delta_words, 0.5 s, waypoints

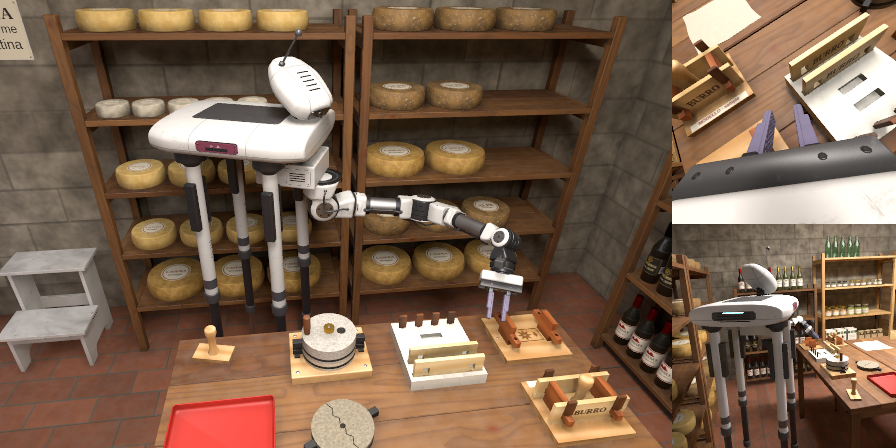R 459 821 929, -21 69 -69, -96 -1 28, 27. Base. Camera 951, 1 50 87, 100 -1 0

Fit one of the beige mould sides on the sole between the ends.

R left 85 up 6 near 40 tipnear 2 cw 34 tipleft 1 B500500500
